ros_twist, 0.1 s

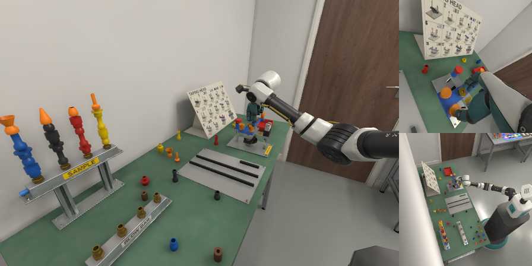R 482 -631 178, 0 2 -100, 49 -87 -2, 54, tips 15 12 125, 24 82 125, 7 81 125, -10 40 66, -21 39 59. Base. Camera 272 172 510, 48 -76 -44, -85 -53 -1

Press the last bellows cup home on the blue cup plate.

twist: {linear: {x: -0.051, y: -0.159, z: 0.134}, angular: {x: 0.00, y: 0.00, z: 0.00}}
gripper: {position: 0.079}
thumb: {thumb_x: -0.001, thumb_y: 0.034, thumb_z: 0.001}
index: {index_x: 0.000, index_y: 0.000, index_z: 0.000}
middle: {middle_x: 0.000, middle_y: 0.000, middle_z: 0.000}
ring: {ring_x: 0.000, ring_y: 0.000, ring_z: 0.000}
little: {little_x: 0.000, little_y: 0.000, little_z: 0.000}
cmd_vel: {linear: {x: 0.000, y: 0.000}, angular: {z: 0.00}}
